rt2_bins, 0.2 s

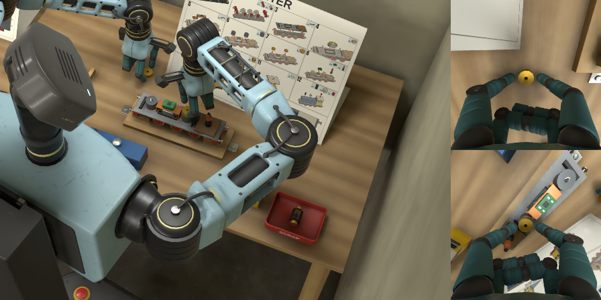R 462 -39 101, -1 0 -100, 62 78 -1, 27, tips 19 -20 131, 19 23 132, -19 -19 81, -19 12 104. L 533 163 16, 0 0 -100, -98 -18 0, 32, tips 19 24 131, 19 -24 131, -19 19 81, -19 -12 104. Base. Camera -388 -540 1459, 48 24 -84, 52 -85 6

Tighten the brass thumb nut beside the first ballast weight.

0 129 133 128 128 128 207 193 128 128 128 128 128 128 128 128 128 128 128 128 128 128 128 128 128 128 182 128 128 128 128 128 128 128 128 128 128 128 128 128 128 128
